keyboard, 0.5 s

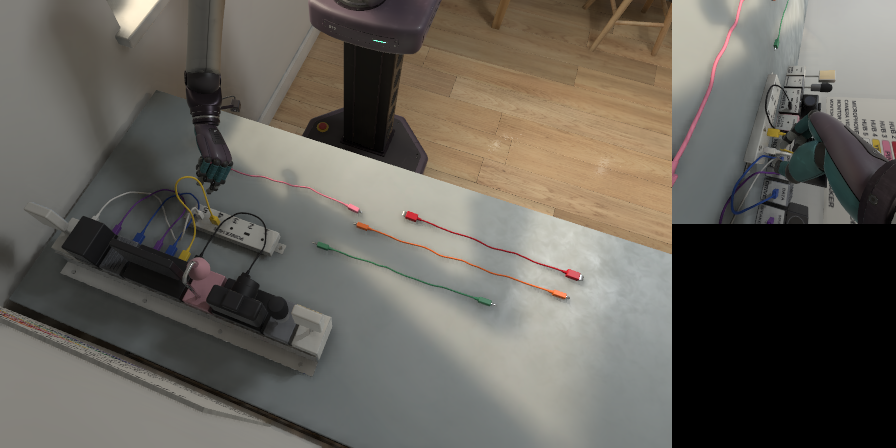R -315 935 542, -47 67 -57, 73 -7 -68, 8, tips 15 31 124, 15 63 126, 6 43 74, -10 40 66, -21 39 59. Base. Camera 1797, -1 90 43, 100 1 0

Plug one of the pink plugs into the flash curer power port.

> a3 r12 w15 k4 e42 l9 x1
